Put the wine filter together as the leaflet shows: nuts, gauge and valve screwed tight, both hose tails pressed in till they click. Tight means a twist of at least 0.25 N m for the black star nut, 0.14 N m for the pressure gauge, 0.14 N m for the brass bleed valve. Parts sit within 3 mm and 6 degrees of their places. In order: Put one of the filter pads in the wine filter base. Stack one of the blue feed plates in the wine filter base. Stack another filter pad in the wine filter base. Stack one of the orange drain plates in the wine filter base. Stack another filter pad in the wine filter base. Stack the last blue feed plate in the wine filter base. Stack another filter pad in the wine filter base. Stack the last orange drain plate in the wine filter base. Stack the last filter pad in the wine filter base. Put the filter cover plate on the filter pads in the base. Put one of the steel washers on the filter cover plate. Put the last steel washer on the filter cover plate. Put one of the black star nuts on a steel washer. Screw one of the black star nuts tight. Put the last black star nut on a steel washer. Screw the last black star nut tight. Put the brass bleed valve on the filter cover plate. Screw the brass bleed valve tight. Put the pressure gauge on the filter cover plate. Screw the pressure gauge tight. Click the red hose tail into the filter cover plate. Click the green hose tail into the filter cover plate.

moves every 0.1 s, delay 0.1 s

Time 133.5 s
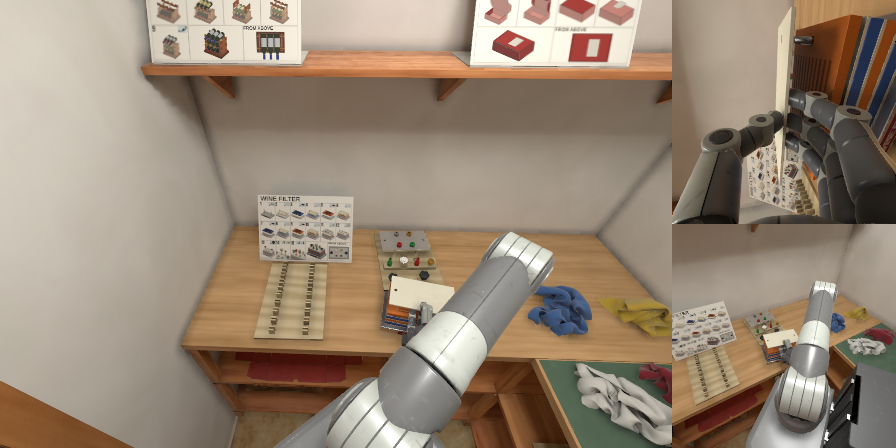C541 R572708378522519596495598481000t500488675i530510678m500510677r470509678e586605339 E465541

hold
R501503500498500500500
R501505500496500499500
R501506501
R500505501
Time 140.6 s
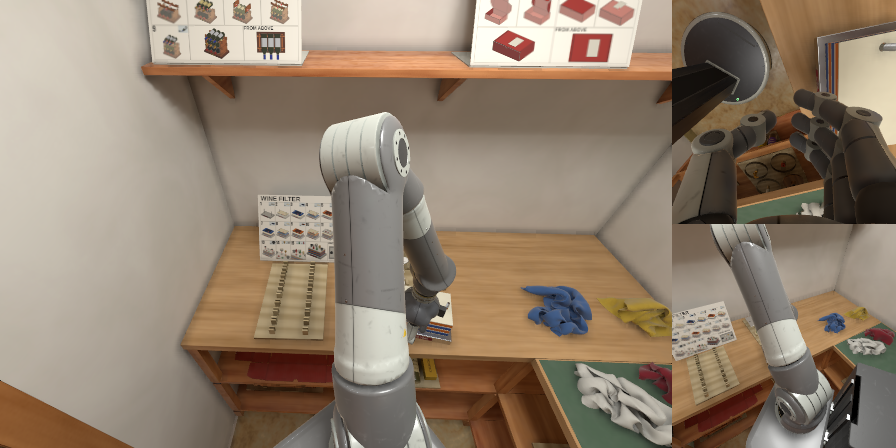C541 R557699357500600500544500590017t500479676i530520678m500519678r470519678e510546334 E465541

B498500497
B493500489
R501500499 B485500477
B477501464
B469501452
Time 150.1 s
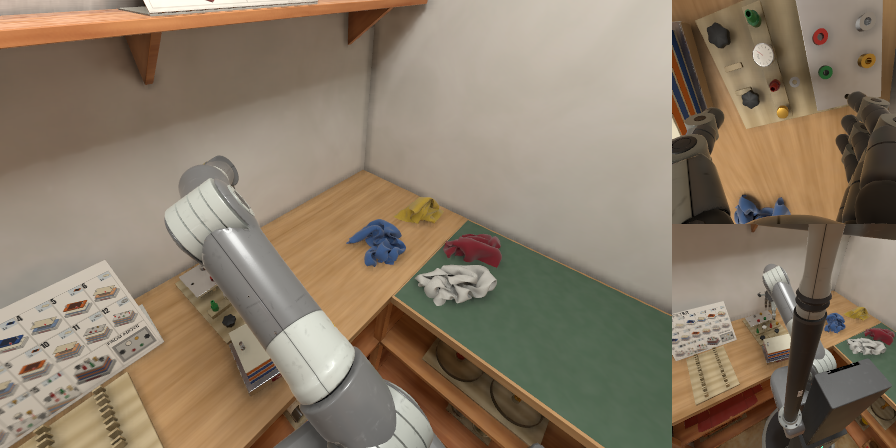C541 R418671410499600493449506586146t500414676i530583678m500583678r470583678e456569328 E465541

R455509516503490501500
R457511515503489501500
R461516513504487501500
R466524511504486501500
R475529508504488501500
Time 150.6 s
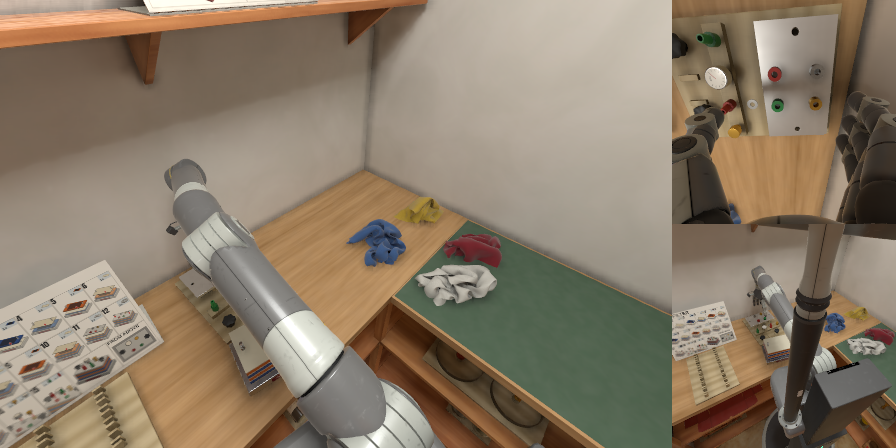C541 R394678418501600497431502572146t500414676i530583678m500583678r470583678e449592338 E465541

R488532505
R497525502501498501500
R500511501
hold
hold
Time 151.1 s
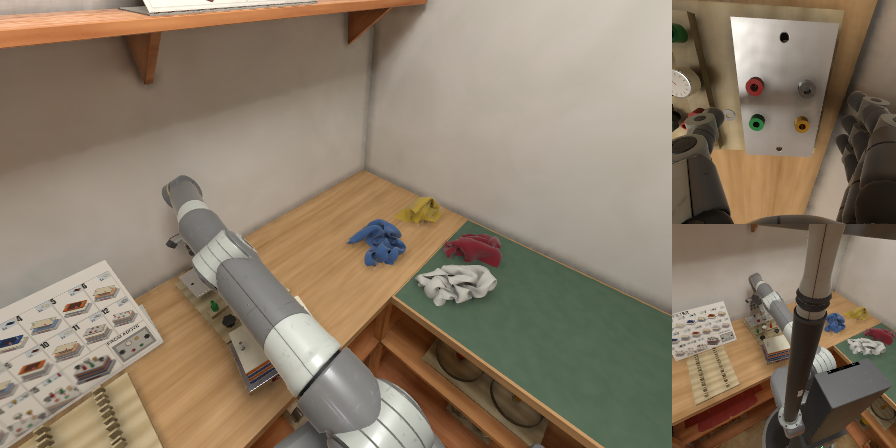C541 R389690419500600500425500566146t500414676i530583678m500583678r470583678e447606342 E465541

hold
hold
R501500501
R502500501
R502500501
hold
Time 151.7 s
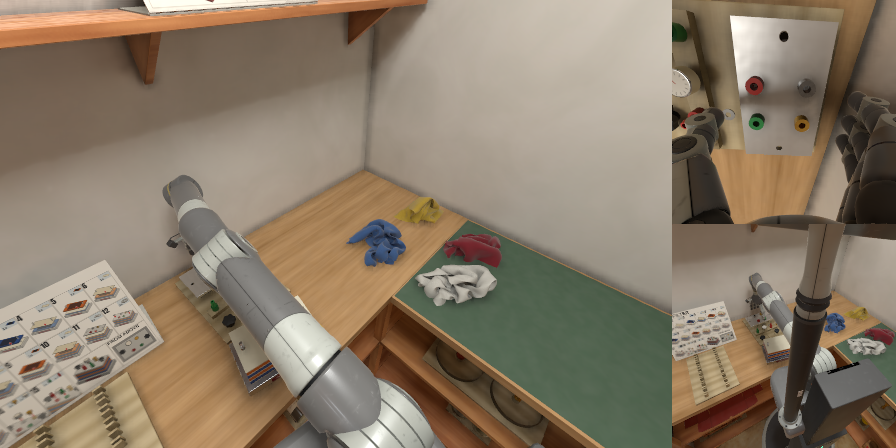C541 R389689420500600500425500566146t500414676i530583678m500583678r470583678e448606342 E465541

hold
R501510499
R501520498
R501523498
R500520500
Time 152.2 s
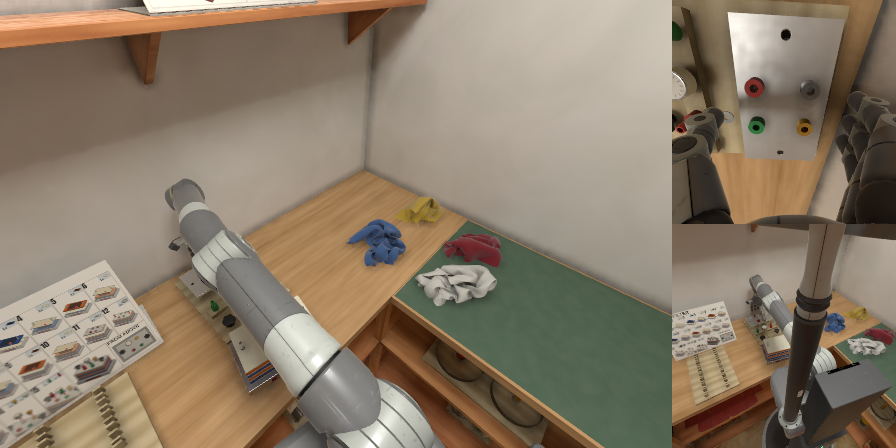C541 R389694419500600500425500566146t500414676i530583678m500583678r470583678e447607342 E465541

R500516500
R500513500
R500509500
R500505500
R500502500
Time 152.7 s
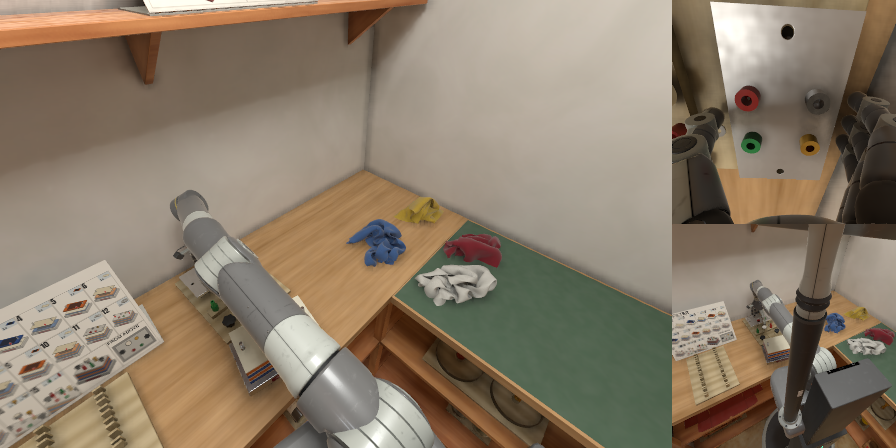C541 R390702419500600500425500566146t500414676i530583678m500583678r470583678e447611342 E465541

R500501500
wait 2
Rt500505500i500496500m500496500r500497500
Rt500506500r500496500
Ri500496500m500496500r500496500
Rt500503500i500496500m500496500r500496500
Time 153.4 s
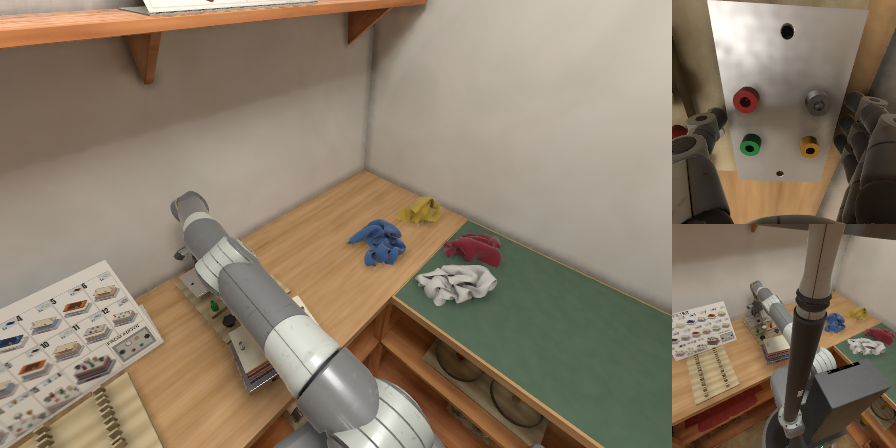C541 R390703419500600500425500566136t500419676i530579678m500579678r470579679e447611342 E465541

Ri500496500m500496500r500496500
Rt500502500i500496500m500496500r500496500
Rt500503500i500496500m500496500r500497500
Rt500503500i500496500m500496500r500497500
Rt500498500i500496500m500496500r500497500
Rt500498500i500501500m500501500r500496500
hold
Rt500506501i500498500m500498500r500499500
Rt500515502i500493501m500493501r500495501
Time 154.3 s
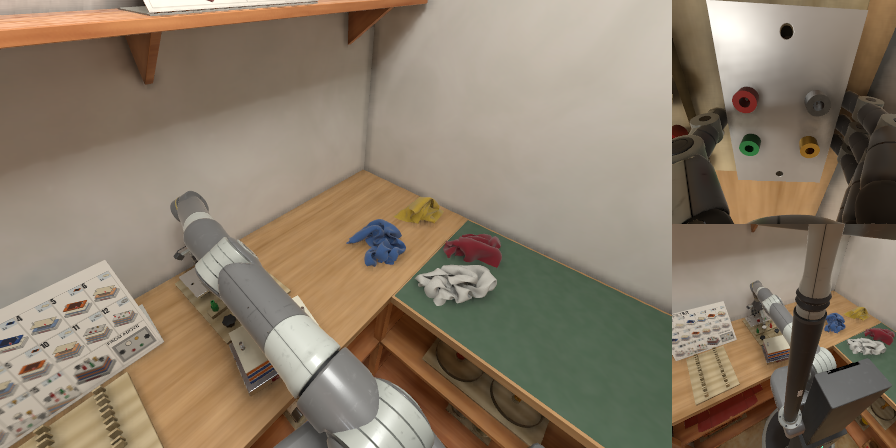C541 R389703419500600500425500566130t500420676i530574678m500574678r470572678e447611342 E465541

Rt500523502i500488501m500488501r500490501
Rt500523502i500488501m500488501r500488501
R500497500t500523501i500487501m500487501r500487501
R500494500i500487501
R500488500
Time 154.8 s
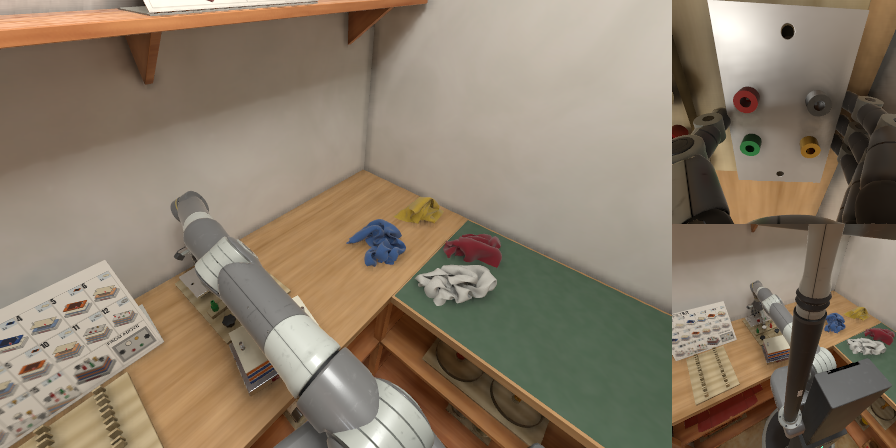C541 R390703419500600500425500566124t500424676i530572678m500572678r470572678e447611342 E465541

R500479500t500523502
R501468499
R504459496500501500500
R511457489499502499500
R518461481498503499500e499452478
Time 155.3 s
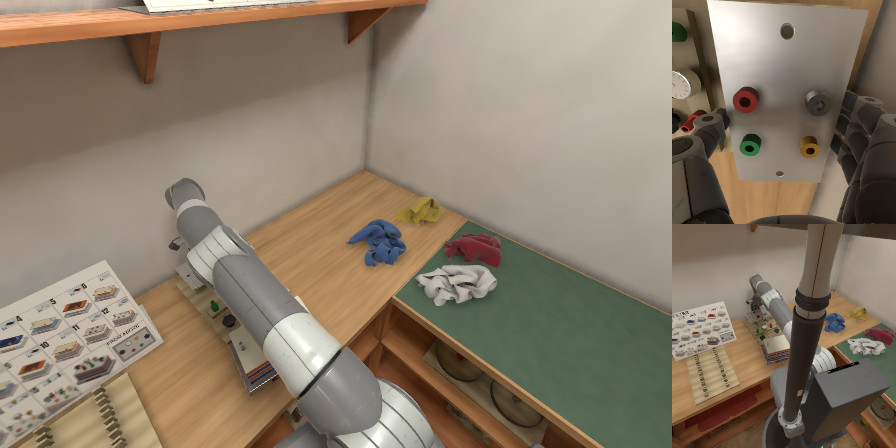C541 R391689418500600500425500567124t500424676i530571678m500571678r470571678e447602340 E465541

R525467474498503499500
R530470469499503499500
R533474466499503498500
R535476465498502498500
R536480464498502498500
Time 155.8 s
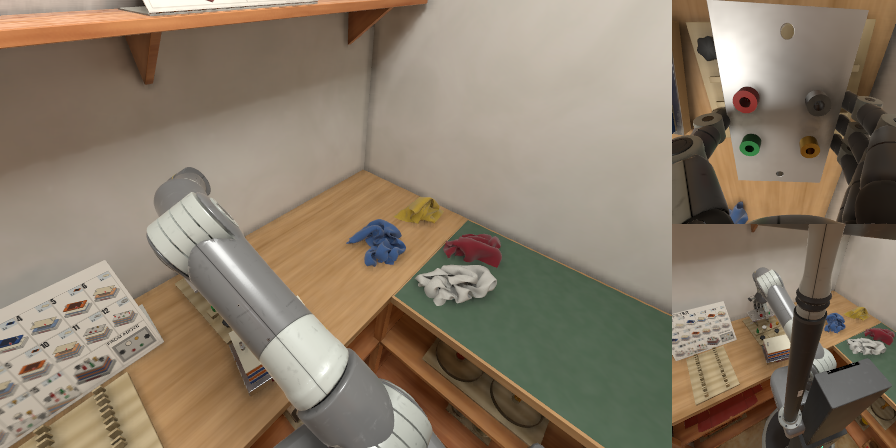C541 R406674402501600498429502571124t500424676i530571678m500571678r470571678e450572325 E465541

R537482464499503499500
R538483462499503499500
R538485462499502499500
R537487462499503498500e522471471
R537489463499503498500
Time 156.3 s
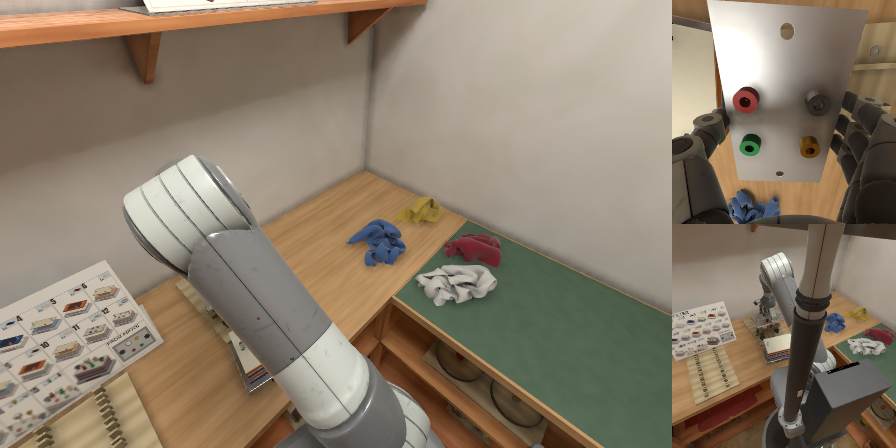C541 R426666382501600497432502574124t500424676i530571678m500571678r470571678e462549308 E465541

R537491462499503499500
R539493462500503499500
R539495462500503499500
R538498461500504500500
R534506466501505500500
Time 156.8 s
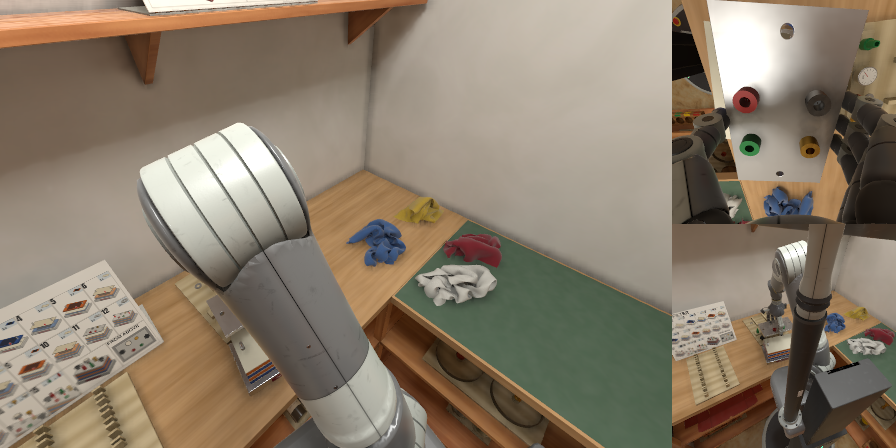C541 R447663361501600498437502578124t500424676i530571678m500571678r470571678e480534293 E465541

R527516472501506500500
R516521483501504500500
R506521493
R501514499
hold
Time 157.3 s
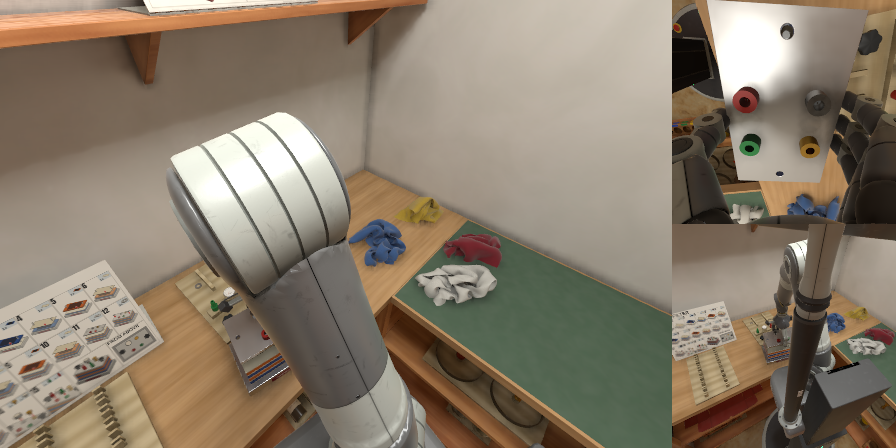C541 R457672351500600501443499582124t500424676i530571678m500571678r470571678e488531290 E465541

R500498500
hold
hold
hold
hold
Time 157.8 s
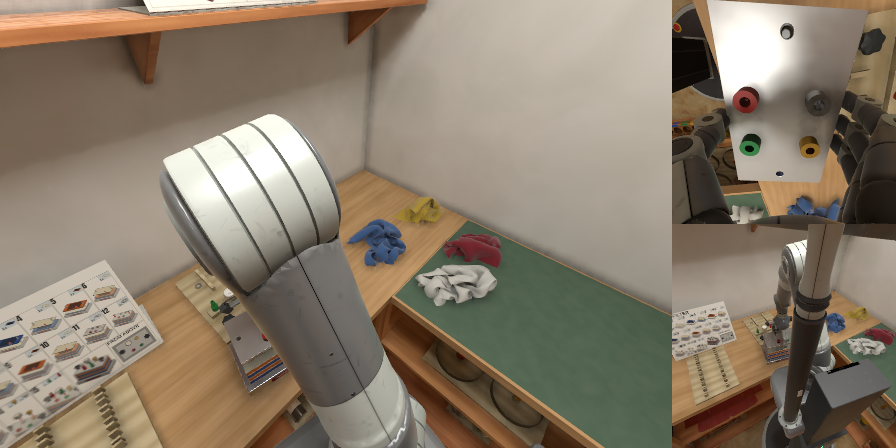C541 R457674351500600500442500582124t500424676i530571678m500571678r470571678e486532290 E465541

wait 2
R500501499500501500500
R501505499
R501505499
R500503500
R500501501
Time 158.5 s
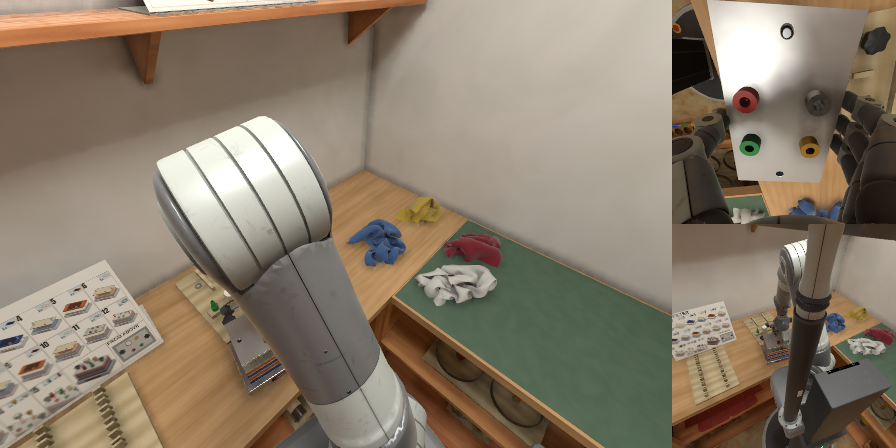C541 R457676350500600500443500582124t500424676i530571678m500571678r470571678e484532291 E465541

R500501501500499500500
R500500500
R500499499500501500500
R501498499e497501498
R501498499e497501498
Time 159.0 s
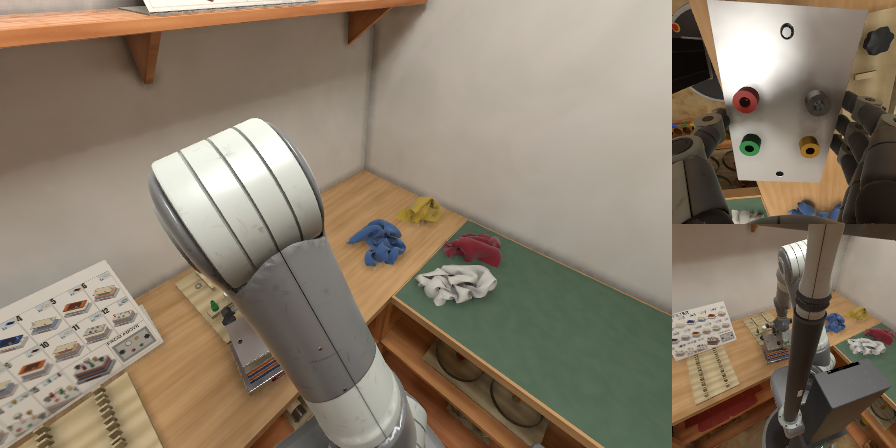C541 R457678350500600500443500582124t500424676i530571678m500571678r470571678e483533292 E465541

R500500499e499501500
R500501500
hold
R500498500
hold
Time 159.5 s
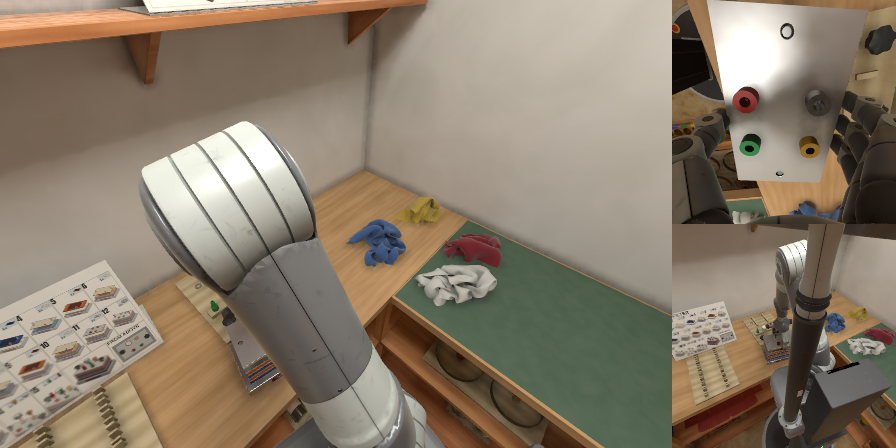C541 R457679350500600500443500582124t500424676i530571678m500571678r470571678e481534292 E465541

hold
R501505500
R501511500
R500510500
R500505500
R501502499
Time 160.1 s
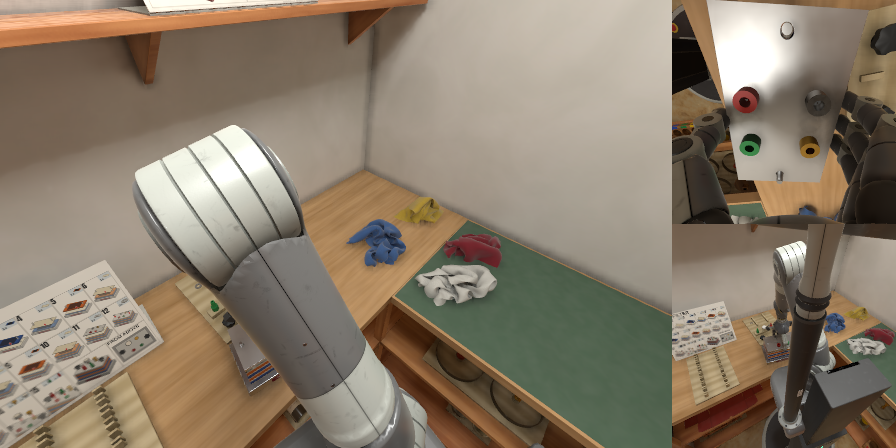C541 R457683350500600500443500582124t500424676i530571678m500571678r470571678e478535294 E465541

R501501500
hold
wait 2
R500501500t500512502i500494501m500494501r500494501
Rt500499500i500500501m500500501r500500501
Rt500499500i500502500m500502500r500502500
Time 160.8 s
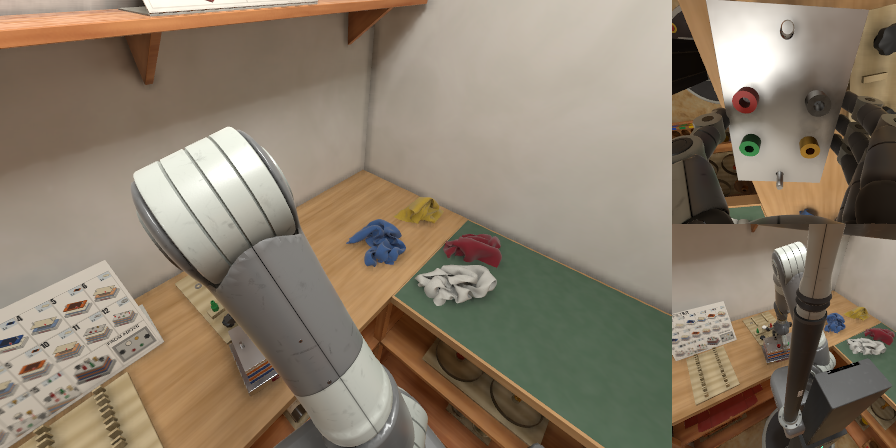C541 R457685351500600500443500582126t500423676i530572678m500572678r470572678e477536296 E465541

Rt500498500i500502500m500503500r500503500
Rt500497500i500503500m500503500r500503500
Rt500493500i500508500m500507500r500507500
Ri500508500m500508500r500508500
Rt500496500
Rt500499500i500502500
hold
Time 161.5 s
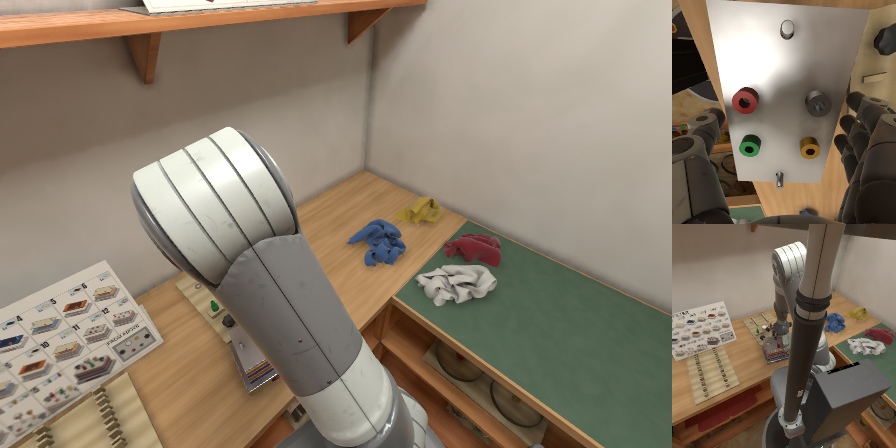C541 R457685350500600500443500582144t500415676i530582678m500582678r470582678e477536296 E465541

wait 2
R500497500
R500491500
R500490500
R501495500
hold
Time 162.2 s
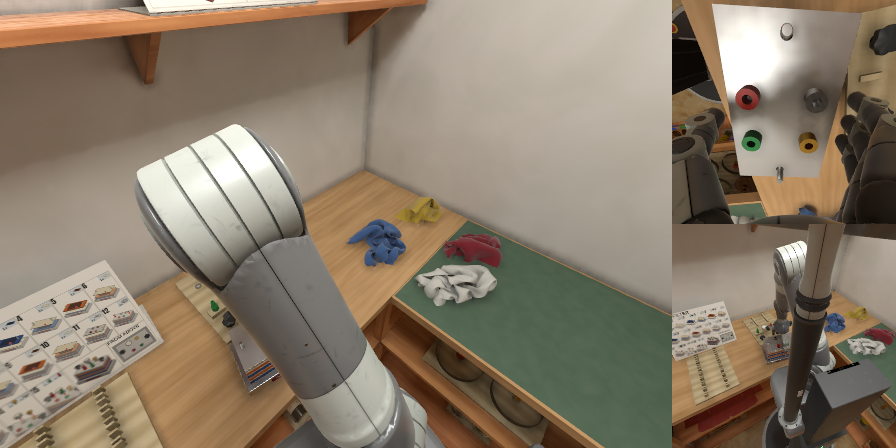C541 R457682351500600500443500582145t500415676i530582678m500583678r470583678e479535294 E465541

hold
hold
Ri500503499r500502499
Rt500498501i500514496m500502500r500512496
Rt500495501i500526490m500505500r500523491
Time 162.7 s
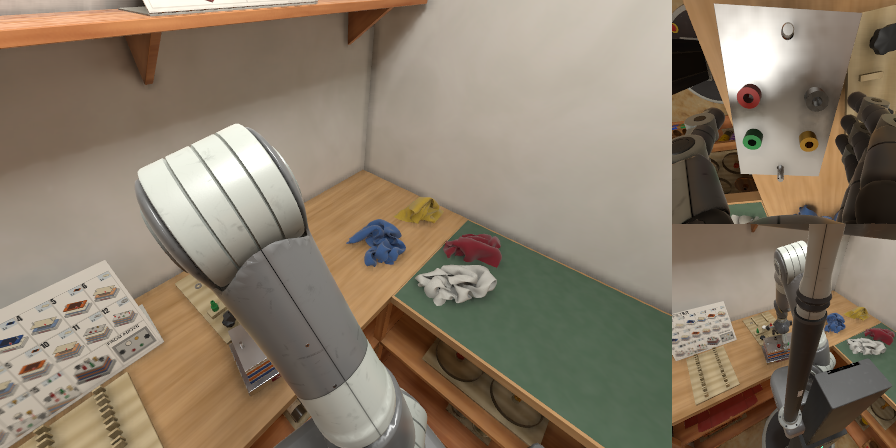C541 R457682350500600500443500582145t500415676i530584678m500583678r470584678e479535294 E465541

Ri500528488m500507500r500533485
Rt500495500i500527484r500526486
Ri500517488r500515490
Ri500510492r500507494
Rr500503497
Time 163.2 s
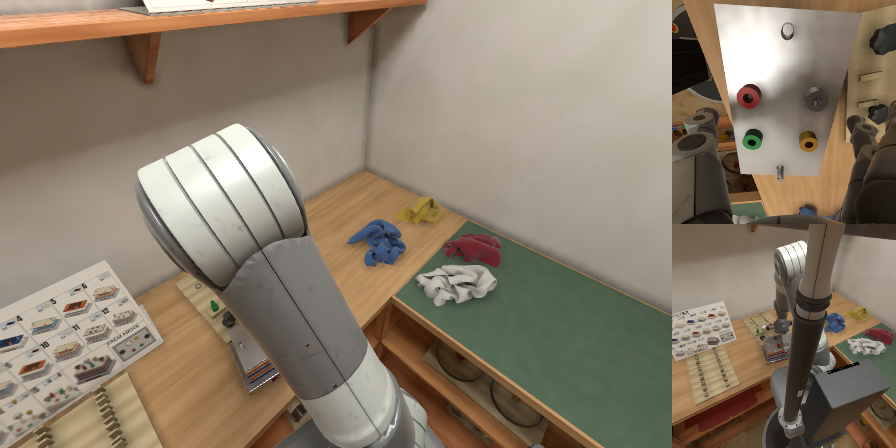C541 R457682350500600500443500582152t500407676i530620661m500590678r470618663e479535294 E465541

Rr500505496
R499492501500502500500t500509500m500492500r500505495
R497477504501507499500t500512500m500488500
R491469512503514499500t500510499m500489499
R482472523503522499500t500508499m500490499
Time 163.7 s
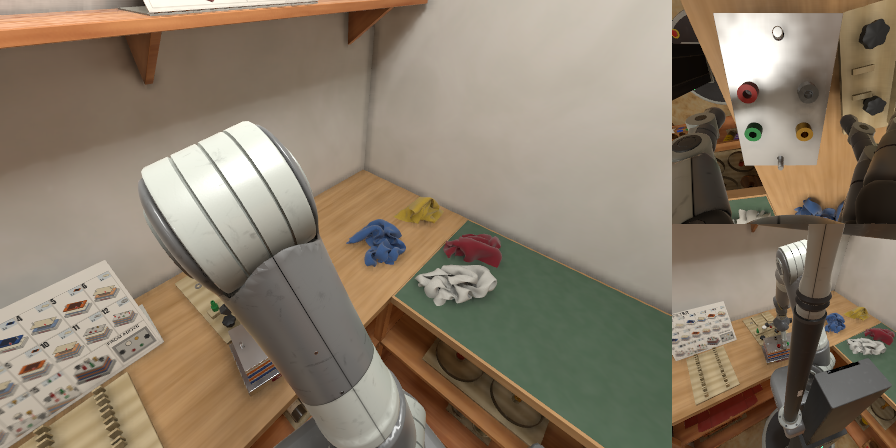C541 R456675352501600502450499587140t500417677i530625657m500580679r470620661e482533291 E465541

R474481534503525498500t500507499m500489499
R471491540503524499500t500508500m500488500
R471498540503522500500t500507500m500487500e460522511
R472502540502520500500t500507500m500487501e460526514
R471506540502518501500t500507499m500487500e464528519
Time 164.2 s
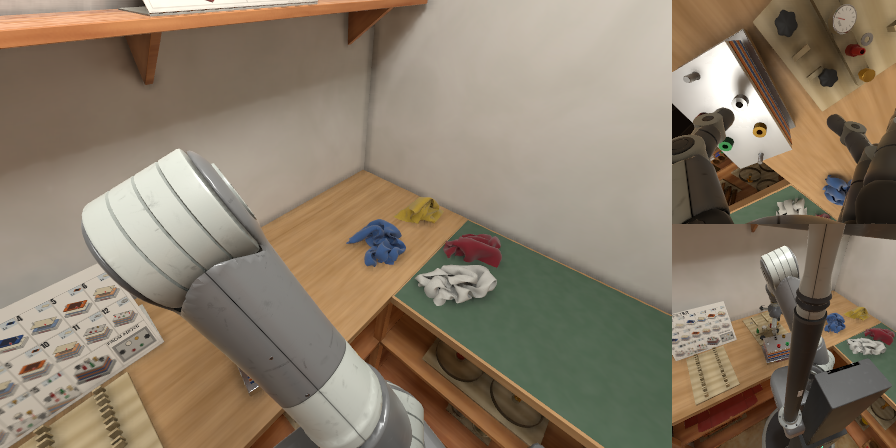C541 R444668369504600505489495599115t500426676i530625657m500564678r470620661e469539292 E465541

R471509541502518502500t500508499m500488500
R472511540501518502500t500509500m500488497
R473513540501518502500t500509500m500488491
R473517539501519502500t500510500m500487485
R475521538501520503500t500510500m500488486
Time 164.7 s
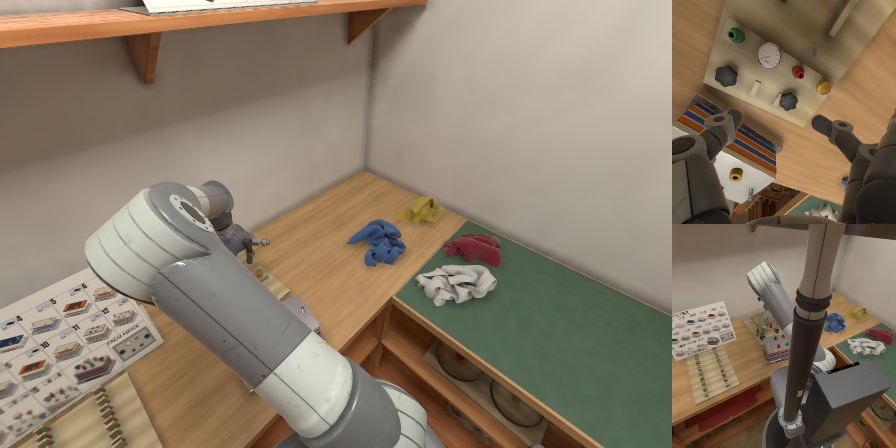C541 R426674394505600505529494596080t500439676i530625657m500542672r470620661e451557305 E465541

R478525536500522503500t500510500m500489491
R481531533499524503500t500510497m500491496
R486534524499520503500t500512491m500498499
R494534512500511503500t500512487m500497500
R499524503501504502500t500512485m500498500
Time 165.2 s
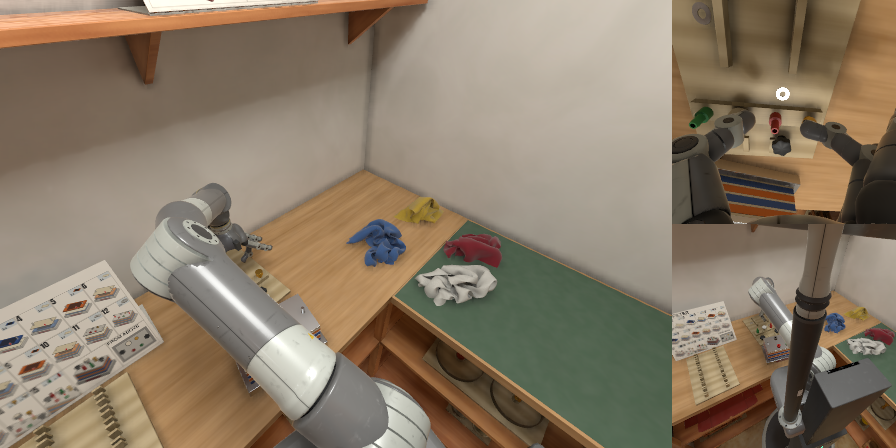C541 R416691409503600501563497577050t500456671i530625657m500529660r470620661e442581321 E465541

R501510500t500511490
R501502500501500501500t500508495
Rt500504500
Rt500497504i500499501m500494498r500504497
Rt500496501i500500499m500500499r500505495
